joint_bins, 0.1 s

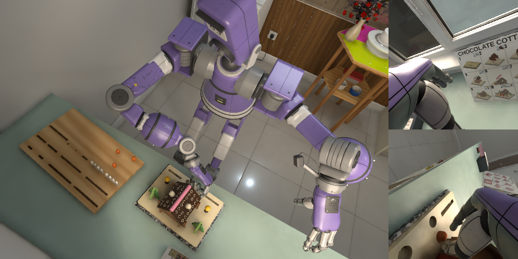R joints 105 21 -115 118 16 -41 26, 401 105 52, 55 9 -83, -13 99 2, 10, tips 15 29 124, 15 65 126, 7 43 72, -10 40 65. L joints 100 69 -31 109 62 -114 50, 463 399 396, 0 0 -100, -86 -50 0, 96, tips 15 12 123, 21 -106 124, 4 -106 125, -13 -107 122. Torso joints 435. Base. Camera 802 145 1057, -55 -16 -82, -47 87 14

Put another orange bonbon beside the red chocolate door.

133 129 129 131 133 127 127 26 128 128 128 128 128 128 128 128 128 128 128 128 128 128 128 128 128 128 128 255 128 128 128 128 128 128 128 128 128 128 128 128 128 128 128 128
